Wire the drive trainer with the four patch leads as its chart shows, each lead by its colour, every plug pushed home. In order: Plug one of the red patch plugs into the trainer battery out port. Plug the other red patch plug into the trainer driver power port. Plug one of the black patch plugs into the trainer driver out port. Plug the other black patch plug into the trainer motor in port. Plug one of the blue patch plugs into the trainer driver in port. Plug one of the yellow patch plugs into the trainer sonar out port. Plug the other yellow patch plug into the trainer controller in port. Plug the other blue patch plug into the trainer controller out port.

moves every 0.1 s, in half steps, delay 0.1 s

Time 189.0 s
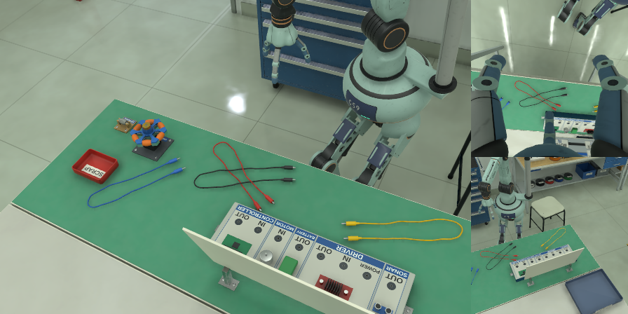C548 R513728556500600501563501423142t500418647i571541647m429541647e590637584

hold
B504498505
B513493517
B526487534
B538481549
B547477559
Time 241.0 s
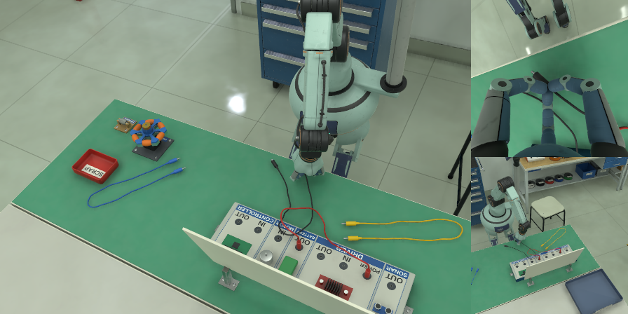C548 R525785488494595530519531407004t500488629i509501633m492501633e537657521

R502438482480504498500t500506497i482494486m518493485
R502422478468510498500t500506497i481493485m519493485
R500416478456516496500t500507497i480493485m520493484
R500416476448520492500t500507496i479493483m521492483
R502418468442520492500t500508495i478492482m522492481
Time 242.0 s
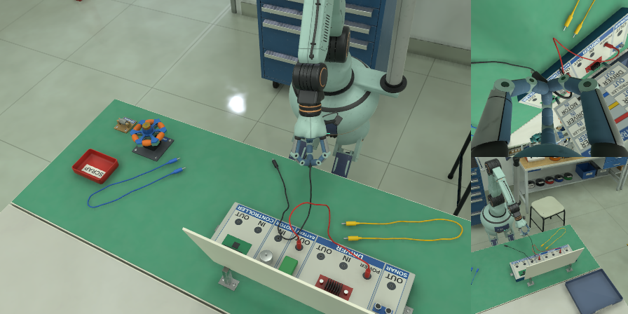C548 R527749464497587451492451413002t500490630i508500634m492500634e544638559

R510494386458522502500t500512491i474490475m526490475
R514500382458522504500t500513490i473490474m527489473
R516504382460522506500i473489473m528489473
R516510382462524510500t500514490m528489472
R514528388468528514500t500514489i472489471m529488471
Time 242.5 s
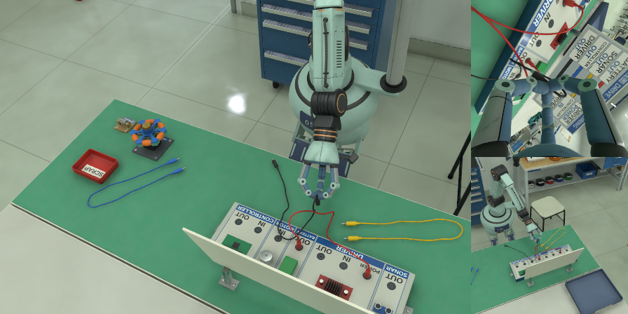C548 R529747432481562424479422441001t500490630i508500634m492500635e543644542

R512548398476528516500t500515488i471488470m529488469
R510572428488522514500m530488469
R508586458498516510500
R506580480502508506500
R504560494504502504500t500516488
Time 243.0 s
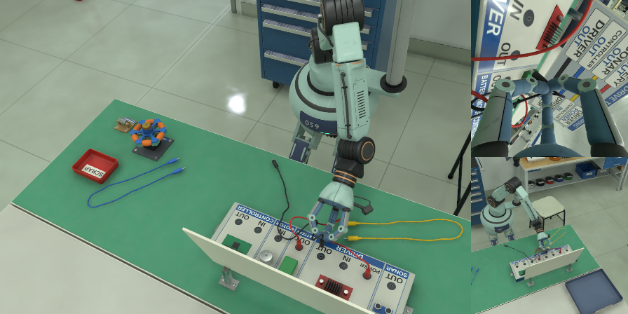C548 R531762412459549423477413457001t500491630i508500635m492499635e549661514

R502532500
R502510500i470488469
Rm530487468
Rt500516487
hold
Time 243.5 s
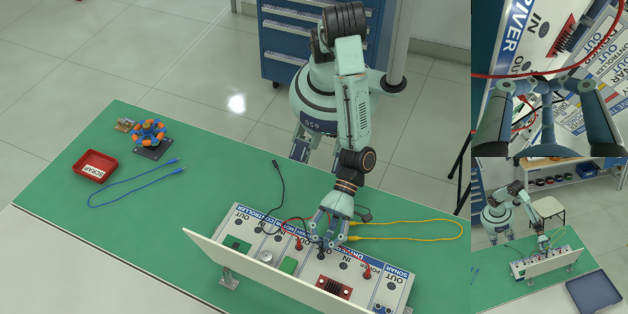C548 R531768412458549424478413456001t500491631i508500635m492500635e550666508

Ri470487468
hold
hold
hold
hold
hold
hold
hold
hold
hold
hold
hold
hold
hold
hold
hold
Rm531487467
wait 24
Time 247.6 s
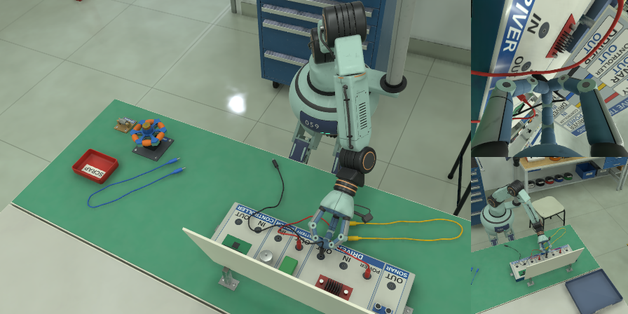C548 R531768412458549424478413456001t500491632i508500636m492500636e550666508

hold
hold
hold
hold
hold
hold
hold
Rt500517486
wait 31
R500504500502500502500
R502510498
R502512498504500502500
R500510498504500504500
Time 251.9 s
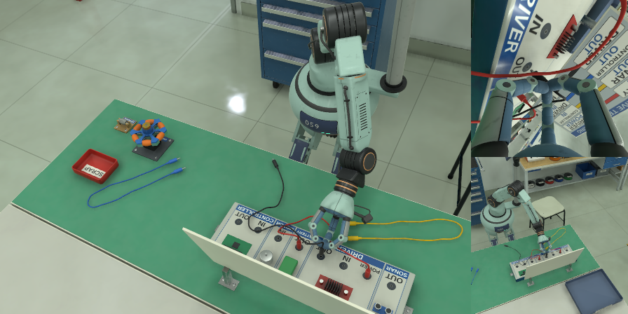C548 R531769412458550424479413455001t500491632i508500636m492500636e550667508

R498508498
R494508496
R492506496
R494508496
R496510496
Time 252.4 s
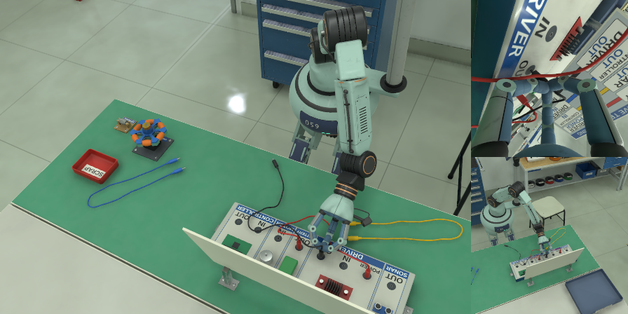C548 R531771411457550425481414453000t500491632i508500636m492500636e550669506

R498510498
R498512498
R498512498
hold
R498510498i470486467
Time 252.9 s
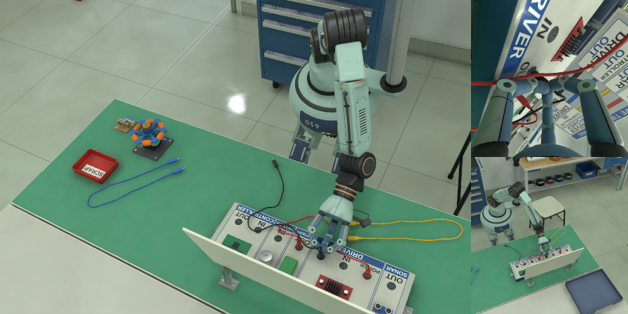C548 R530772411457550425481414454000t500492631i508501636m492500636e550669506

hold
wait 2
R498502498
R498494498
R502490500
R506488502
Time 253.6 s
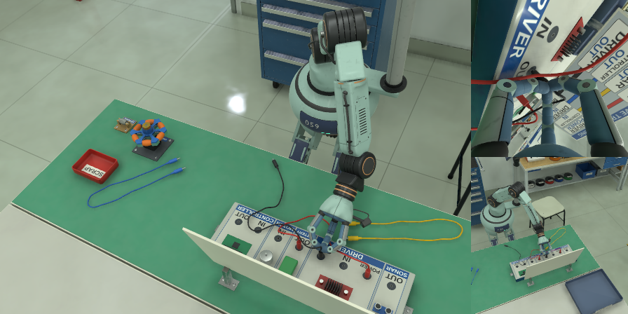C548 R530772411457550425480414453000t500491632i508500636m492500636e550669506

R506492504
R502498502
hold
hold
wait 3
R502496502500500498500
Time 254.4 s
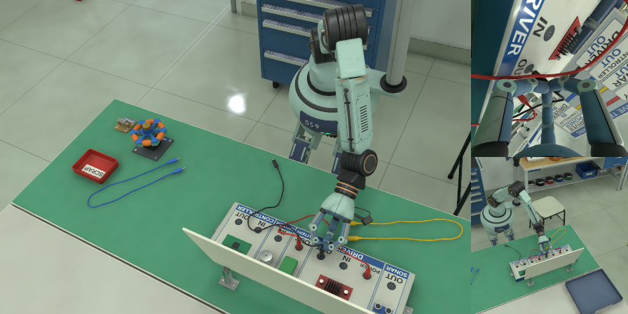C548 R531770411457550425481414453000t500491632i507500636m492500636e550668507

R506492504500500496500
R508490506498500494500
R506492508498500494500
R502494504
hold
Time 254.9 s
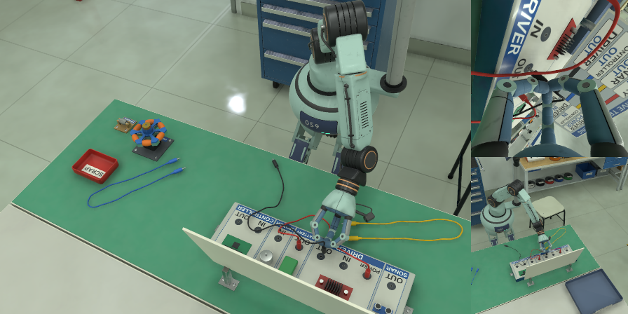C548 R533768413459551425477414454000t500491632i507500636m492500636e550666509

hold
hold
hold
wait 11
R498504498500500502500i470486467
R496508496500500504500
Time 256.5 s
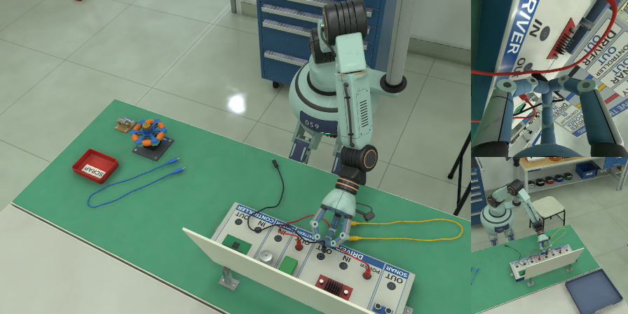C548 R533768413459551425477414454000t500491632i507501636m492500636e550665509

R496510496502500506500
R494508496
R494508496502500502500
R492510496
R494508496
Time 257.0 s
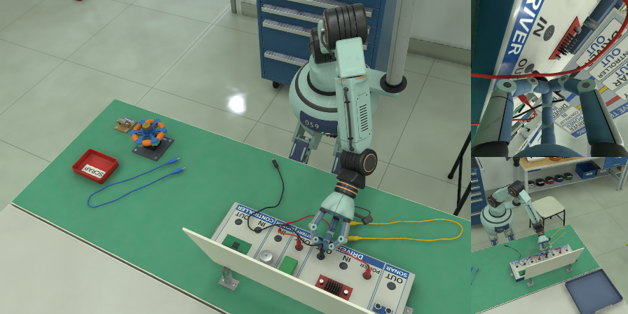C548 R531770412457551425480414453000t500491632i507501636m492500636e550667507

R496506496
R496508498
R498508498
R500510500
R500512500
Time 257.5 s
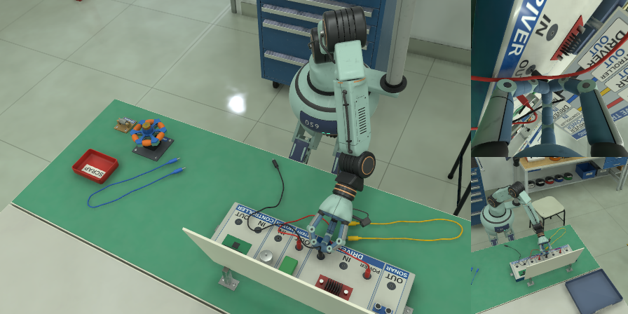C548 R530771411457551425480414453000t500491632i507501636m492500636e549669506

hold
R500508500500500500500
hold
hold
hold
R500514498502500500500
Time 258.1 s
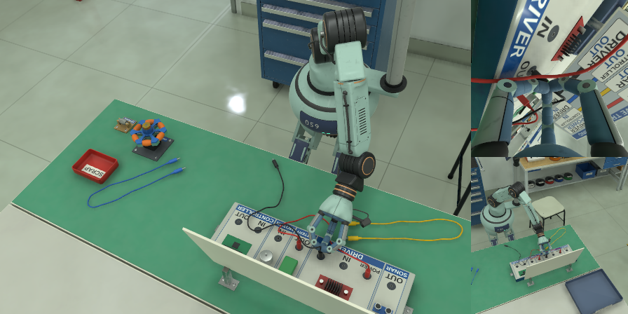C548 R530772411457550425480414454000t500492632i507501636m492500636e550669506

R500520498506500498500
R500526500508500496500
R500530500508500496500t500516486
R500534500508500496500i470484467
R500538500508500494500
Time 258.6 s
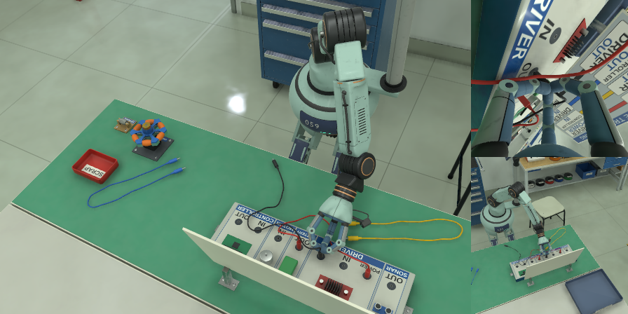C548 R530773411458553427479416451000t500494631i506504636m491502637e549669506

R500542502510500494500m533484465
R500544502510500494500
R502542500508500496500
Rt500512488
hold
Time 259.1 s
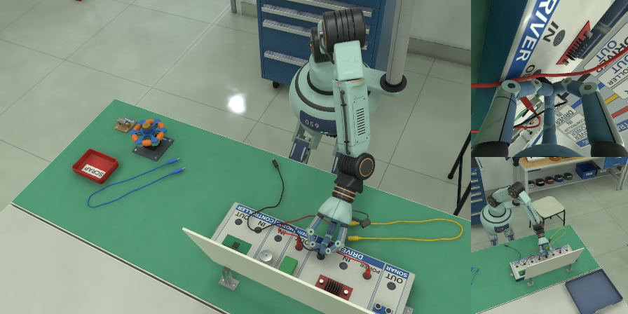C548 R530774411459556429477418448000t500497630i505508636m490506637e549669506

R500540500
hold
Ri471478466
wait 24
R502540500
R506540500508500496500
R510542502
R510544502
R508546502m534480464
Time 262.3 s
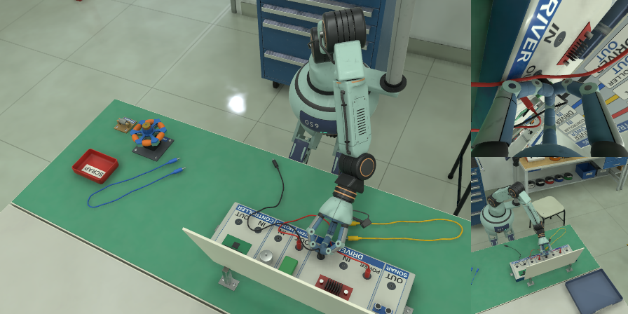C548 R531775411458557429477418448000t500498630i505509636m490507637e549669506

hold
R506546500t500510489
hold
hold
Rt500509490
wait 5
R504522500496498502500i472478466m534479464
R504502500486498506500t500502496i480484478m525484476
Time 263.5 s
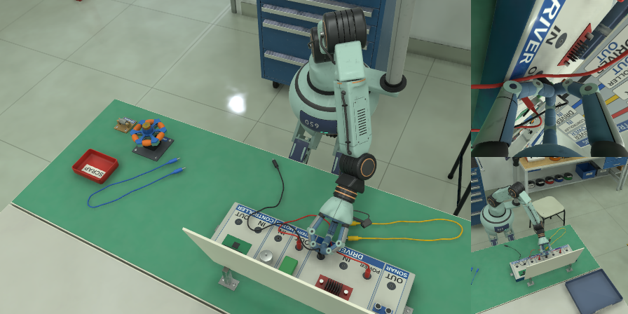C548 R531775412458557429477418448001t500499629i504511636m489508638e550670505

R502498498488500504500t500490501i498495491m507496490
R502500498t500484503i511503496m494505495
R502500500t500484503i514505497m492508496
R502500502t500484504i514505499m491509498
R502500502t500487503i507502501m495504500
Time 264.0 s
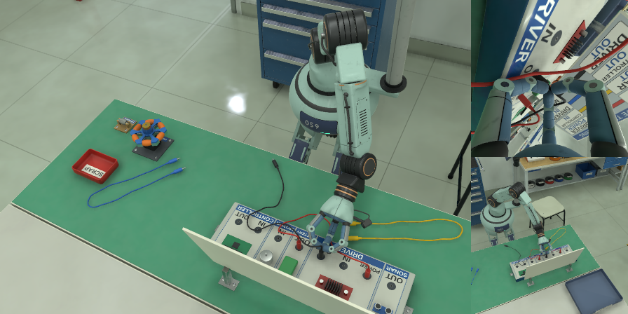C548 R531773411457551425480414453012t500487631i511508632m487506632e550670506

R502498502t500491502
R506496506t500494501i499500501
R508494514
R512490522t500498501
R514486526t500500501m501500501
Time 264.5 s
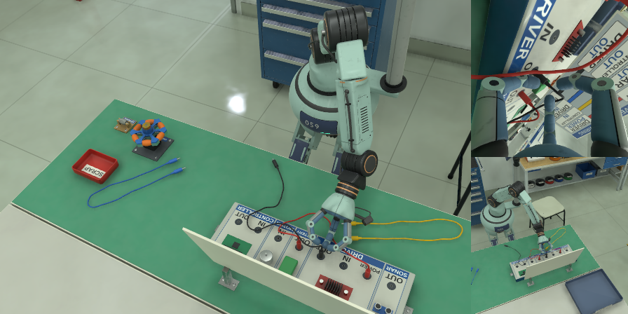C548 R532772413457551425480414453029t500475633i518510633m482510632e550668507

R516482528t500505500
R516480528t500506499
R510488518
R502496506
hold
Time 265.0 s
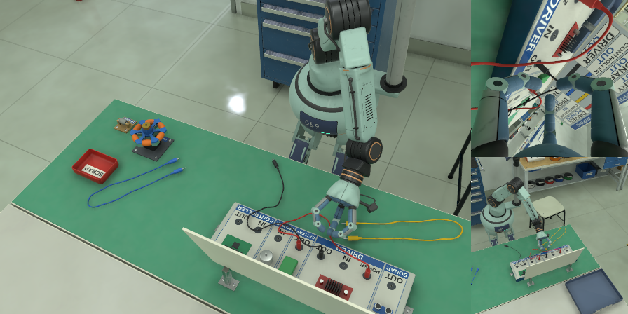C548 R536767420457550425480414454025t500479633i517510633m483510633e552663512

hold
R494508490500500498500
R488514478502500496500
R484516474502500494500
R486514478502500494500
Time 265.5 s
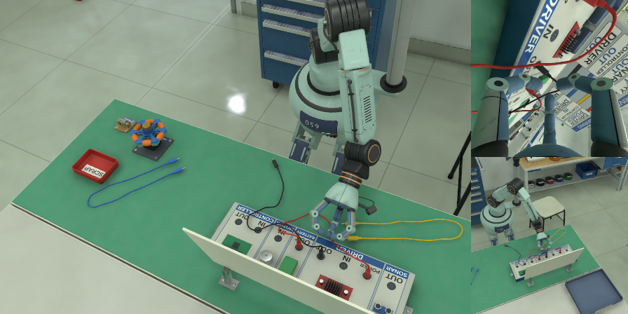C548 R534769418457551426479414453025t500480633i517510633m483510633e551664510

R488514482502500494500
R490512482500500494500
R492510484
R494508486500500498500
hold
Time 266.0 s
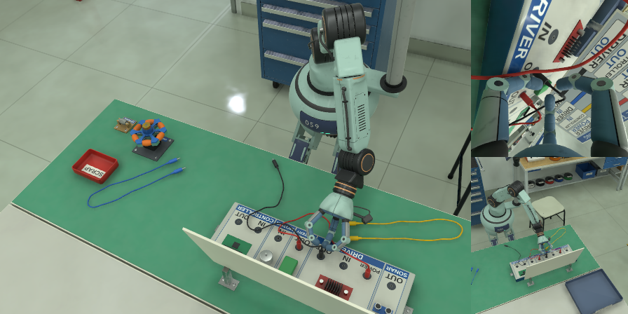C548 R531772412460554426474416452025t500480633i517510633m483510633e549667507

R498500498
hold
hold
Rt500505500i496498500m504497500
Rt500504500
Rt500504500i496497500m504497500
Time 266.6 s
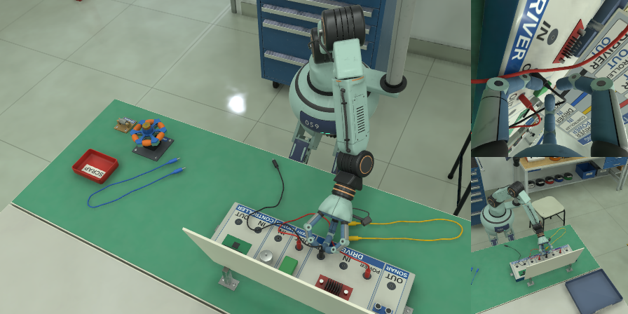C548 R531773411460555426474416452023t500480633i517510633m483510633e549668507

Rt500499500i496497500m505497500
Ri496497500m505497500
Ri495498500m505497500
Ri495498500m505497500
Ri495498500m505497500
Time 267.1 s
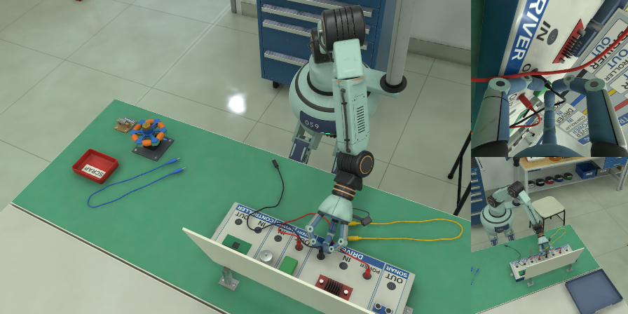C548 R531773411460554426474416452012t500482633i511506633m490506633e549668507

Ri496497500m505497500
R500502500i495497500m506497499
Ri494497499m504498499
Rt500504499i495497496m506497496
Rt500506498i493496494m508496494
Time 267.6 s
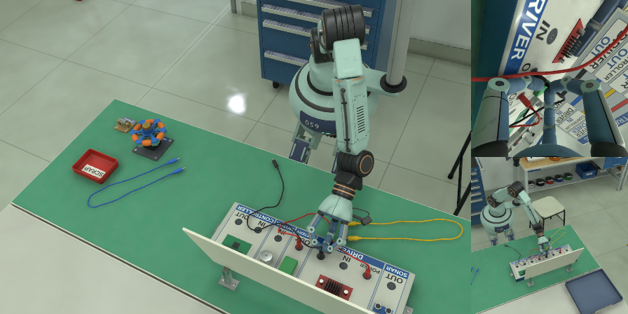C548 R531772411460554426474416452008t500482633i508504635m493504635e549668507

hold
Rm508496494
Ri492497495
Ri492497495
Rt500501500m509497495
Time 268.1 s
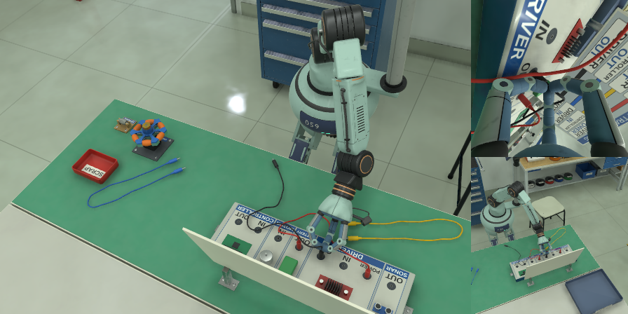C548 R531772411460554426474416452003t500488631i508503634m493502634e549668507

hold
hold
Ri492497495
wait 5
R500510500502500498500
R500516500506500498500
R500522500506500498500
R500524500506500496500
R500528500508500496500m509494494
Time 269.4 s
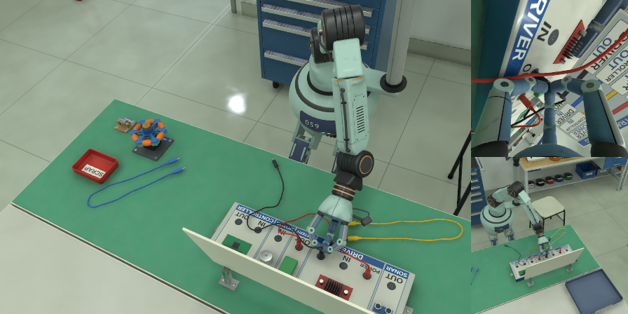C548 R531773411461556427473417451004t500489631i508505634m493505635e549668507

R500532498508500496500
R500536498508500496500m509492494
R500538498508500496500i491491495
R500538498
Ri490491494
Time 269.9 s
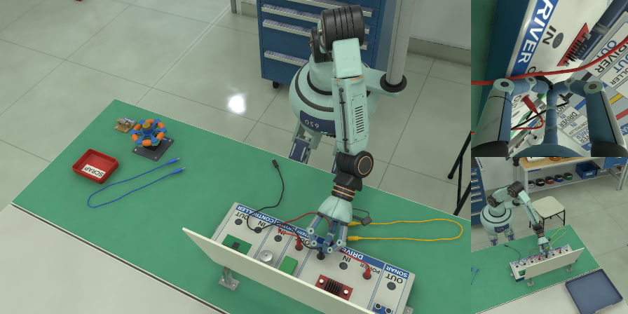C548 R531775412462560429471420448008t500489631i509509635m492509635e548668507

Rt500500499i489490493m511489493
R498530494t500501499i488490492m512488492
hold
Rt500501499i487489491m513487491
Rt500502499i486489490m514487490
hold
Rt500502499i485488489m515486489
R500536496506500498500t500502499i484488488m516486488
R500540496508500496500t500503498i484487487
R500542496i483487487m517485487
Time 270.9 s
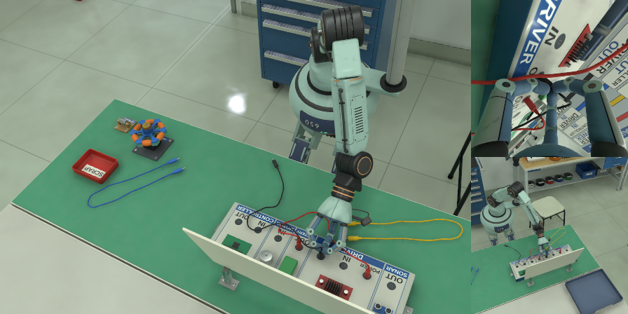C548 R531775412462560430471420447006t500492629i509509635m492510634e548668507

Rt500502499i482486486m518484486
Rt500502499i482486485m518484485
Ri481485485m519483485
Rt500502499i480485484m520483484
Ri480485483m520483483
Rt500502499i479484483m521482483
Rt500502499i479484482m521482482
R500538496506498500500m522483482
R500520498496498504500t500497501i485488487m515487487
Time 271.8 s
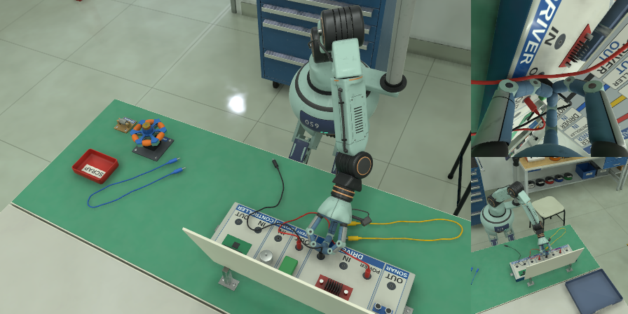C548 R531775412462561430470421447003t500496626i509509634m492510634e548669507

R500502500488500508500t500489505i498495495m502495495
R500500500490500506500t500485506i507502498m491502498
R502500500t500486505i509506499m489505499
R500502500t500487504i510507501m489506501
R500502500t500490503i505503501m495503501
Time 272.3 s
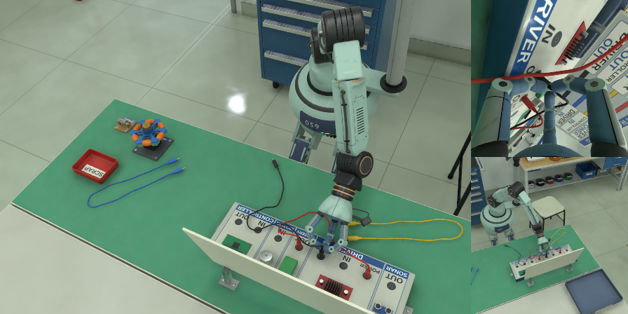C548 R531774412461555426474416452014t500485631i513507632m487508632e549668507

R502500502t500491502i501501500
R502498504t500493502m501500500
R504496508
R508494514
R512490522t500498501
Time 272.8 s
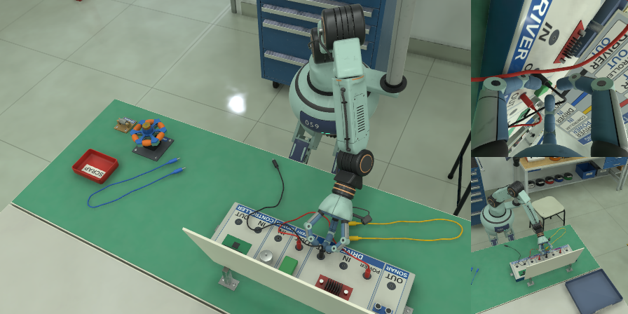C548 R531773412461555426474416452027t500477633i518510633m483510632e549667508

R514486526t500501500
R516482528t500504499
R516480528t500505499
R510488518
hold
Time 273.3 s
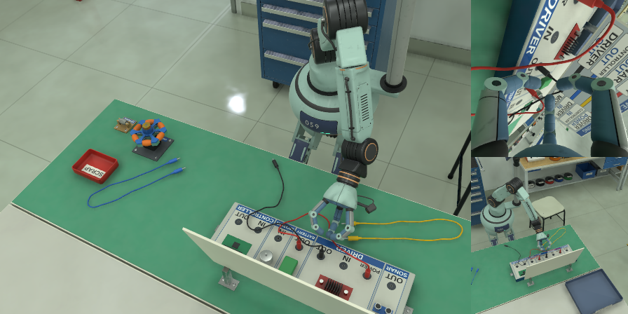C548 R535768419461554426474416452026t500478633i518510632m483510632e550662513

hold
hold
R492492518502500500500
R484484540504500500500
R476486566510494498500
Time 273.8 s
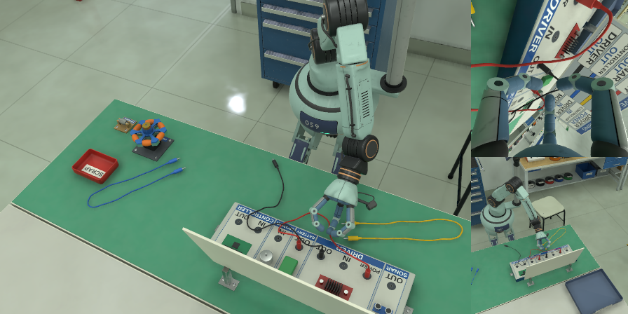C548 R535767422460555426474416452025t500480633i518510632m483510632e550660514

R468492584518484494500
R460494598526474490500
R458496606534466488500
R456498612544464492500
R456500610548466498500
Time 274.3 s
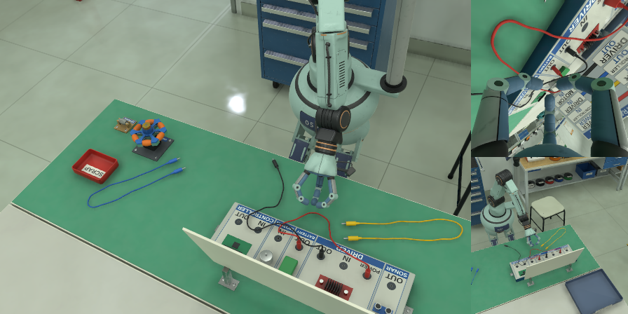C548 R526765445477570433481429432025t500480633i518510632m483510632e542648533

R454500610550464502500
R454504608552464502500
R456512606556462502500
R458520598560464504500
R462528584564466508500
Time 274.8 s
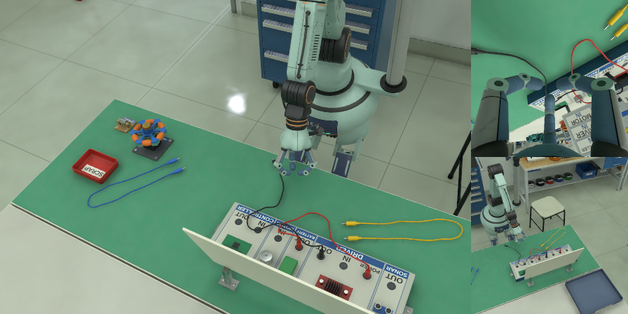C548 R515767476493594467510468406025t500480633i518510632m483510632e539641549

R468538574564468510500
R474550562560472508500
R476564554554478506500
R482564540538488502500
R488550528522496500500
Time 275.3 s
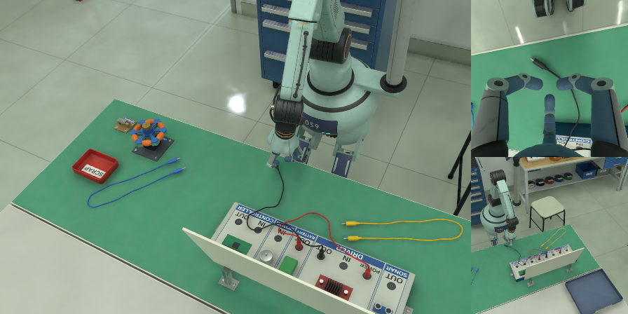C548 R506778497488597519536522409025t500480633i517510632m483510632e533649535

R494528516
hold
hold
R500500500
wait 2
R498514502500504500500
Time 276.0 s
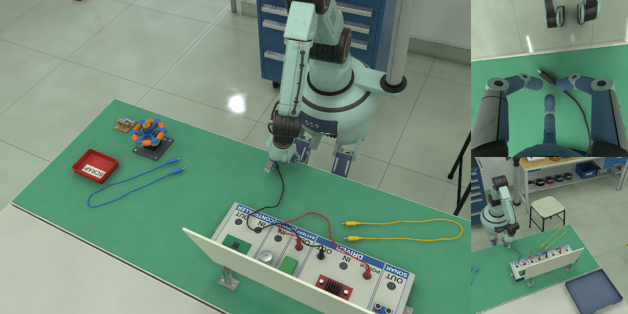C548 R504785502488595528538531413025t500480633i517510632m483510632e530653528

R496526502502510500500
R496530502500512500500
R498528502500510500500
R500522502
R502518500
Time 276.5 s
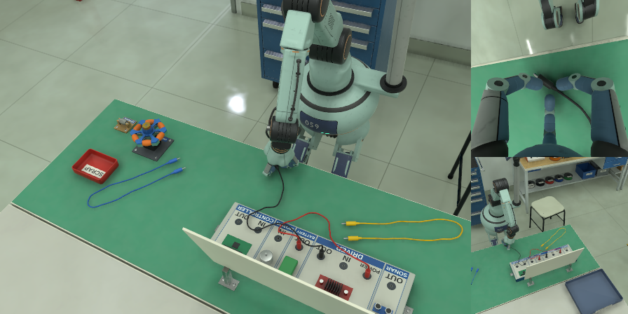C548 R503791502490595529531531410025t500480633i517510632m483510632e527657524

hold
R500512498
Rt500501503
hold
hold
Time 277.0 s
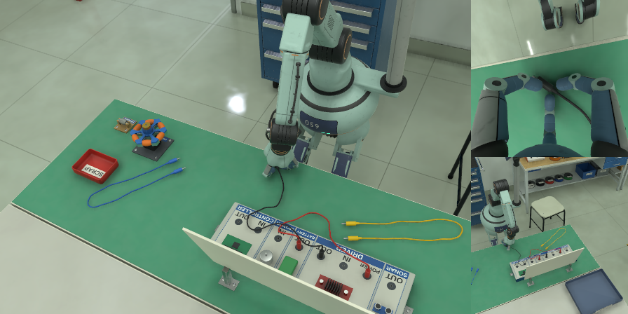C548 R503792502490595530531532410025t500479630i517510632m483510632e527658523

R502514498t500502503i496497500m504497500
hold
Ri496497500m504497500
Ri496498500m504497500
Ri496498500m504498500
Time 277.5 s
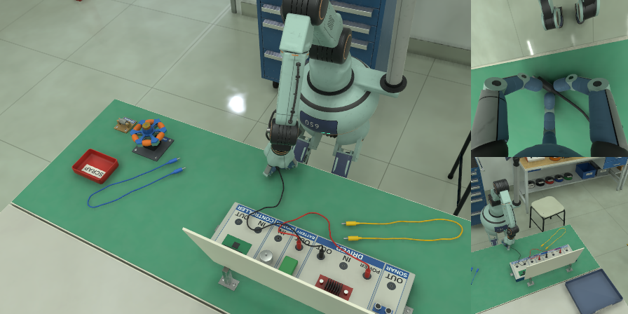C548 R503792502490595530531532410019t500479630i514508633m487508633e527658523

Rt500497503i496498500m504498500
R502514498i496498500m504498500
Rt500499502i498499498m502499498
R500504500t500502502i496498497m504498497
R500494502
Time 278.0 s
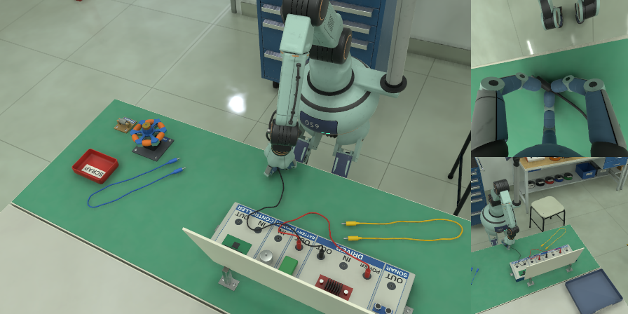C548 R503793502490595530531532410015t500477629i510506633m490505633e527658523

R500484502t500503501i495498497m504498497
R500476500t500504500i494497497m506497497
R500472500t500504499i494497496m506497496
R502474500i493497496m507497496
R502486500t500502499
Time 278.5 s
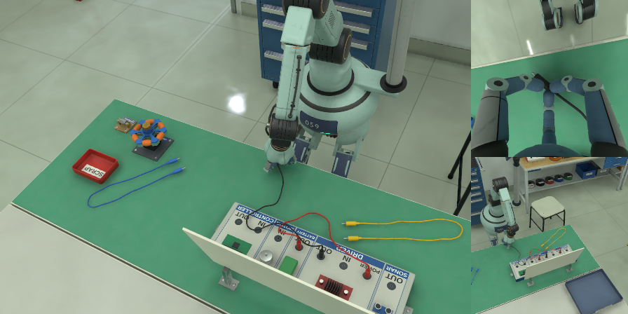C548 R503787502490595529531531410009t500482630i509504632m491503632e528655526

R500496500t500503500i492497496m508497496
hold
Ri492497495m509497495
Rt500502500i491497495
Rt500502500m510497495
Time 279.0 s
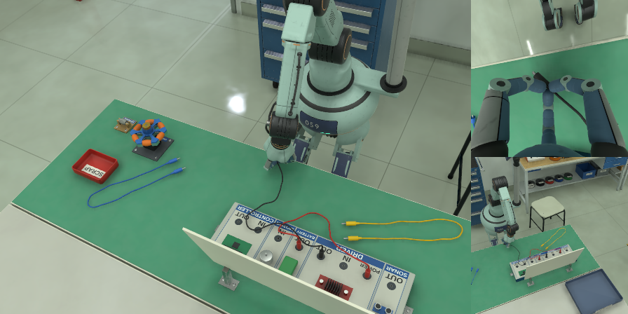C548 R503786502490595529531531410006t500485630i509502632m492502632e529654527

Ri490497494m510497494
Rt500502500
Rt500502500
Rt500502500i489496493m511496493
R498486502498500500500t500507497i482493486m517493486
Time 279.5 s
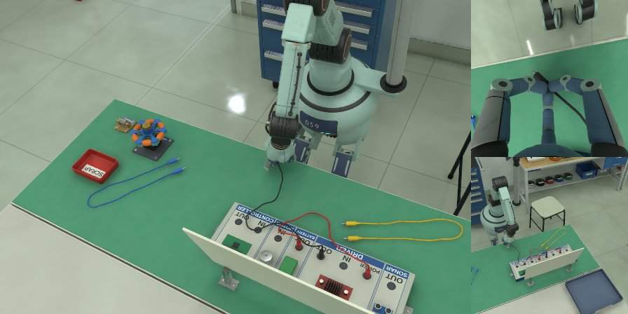C548 R503786502490595529531531410004t500488629i509502633m492501633e529654527

R494464504496502502500m518493485
R490440508488504504500t500507496i480493484m519493484
R488422512480508508500t500507496i480493484m520493484
R488410514472514510500i479492483m521492483
R486404514464518512500t500508495i478492482m522492482
